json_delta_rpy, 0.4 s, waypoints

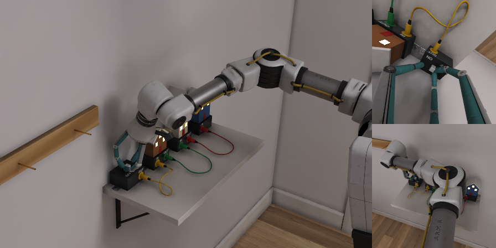R 736 128 59, 39 -4 -92, 1 100 -4, 23, tips 0 -38 200, 6 5 200, -6 5 200. Base. Camera -213 1381 1095, 44 -75 -49, -85 -53 3

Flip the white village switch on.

{"arm": {"position": {"x": 0.5, "y": -4.6, "z": -1.5}, "rotation": {"roll": 0.6, "pitch": 0.1, "yaw": -0.6}, "grip": 0.10, "thumb": {"thumb_x": 0.0, "thumb_y": -0.2, "thumb_z": 0.0}, "index": {"index_x": -1.7, "index_y": -5.3, "index_z": -1.3}, "middle": {"middle_x": 1.9, "middle_y": -3.7, "middle_z": -0.8}}, "base": {"forward": 0.0, "left": 0.4, "turn_left": 0.0}}
